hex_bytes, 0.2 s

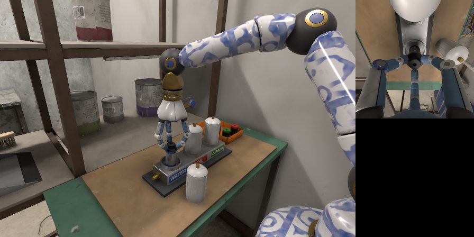R -13 309 537, 0 100 -1, 24 -1 -97, 32, tips 0 -25 147, 21 12 146, -21 12 147. Base. Camera 460, 1 38 92, 100 -3 0

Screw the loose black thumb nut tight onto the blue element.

7FA8008028008007F8C6E8008138008008008008137FA800800800800
